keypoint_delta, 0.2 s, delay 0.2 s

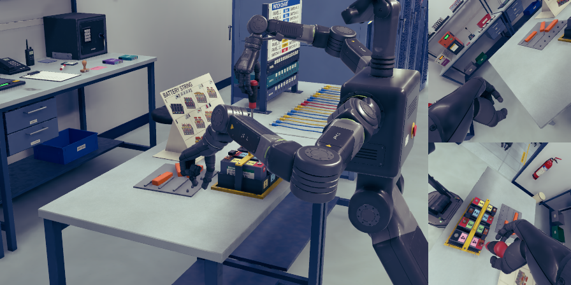R 142 484 2101, 19 95 24, -58 31 -75, 38, tips 14 20 124, 23 73 125, 6 74 125, -10 40 66, -21 39 59. L -36 591 1451, 0 100 0, 81 0 -58, 6, tips 16 -32 124, 16 -62 126, 6 -43 74, -10 -40 66, -22 -39 59. Base. Camera 792, 0 31 95, 100 0 0

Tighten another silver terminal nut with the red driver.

R492500507510507465520495509t500511500i500489500m500488500r500500499l499500499 L500500500504500497496500503t500500500i500500500m500500500r500500500l500500499 B500500500
